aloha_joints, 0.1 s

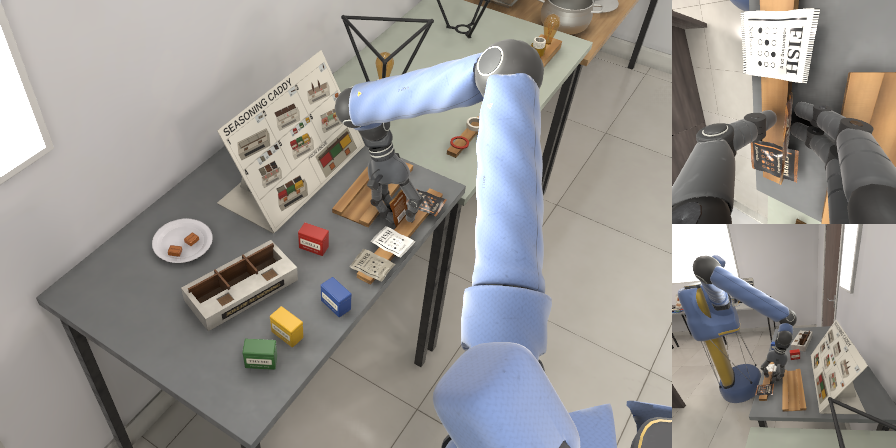R joints -2 119 -43 90 -70 35 101, 282 -922 32, -35 15 -93, 85 -37 -38, 20, tips 0 -21 177, 15 23 178, -15 20 178. Torso joints 609. Base. Camera 217 375 1333, 12 -68 -72, -98 -18 0
[-0.034, 2.073, -0.743, 1.563, -1.227, 0.618, 1.765, 0.13, 0.000, -0.021, 0.177, 0.015, 0.023, 0.178, -0.015, 0.020, 0.178, 0.609, 0.000, 0.000, 0.000]

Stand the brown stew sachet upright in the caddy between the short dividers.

[0.038, 2.092, -0.780, 1.589, -1.196, 0.604, 1.784, 0.10, 0.000, -0.019, 0.177, 0.015, 0.019, 0.178, -0.015, 0.018, 0.178, 0.609, 0.000, 0.000, 0.000]
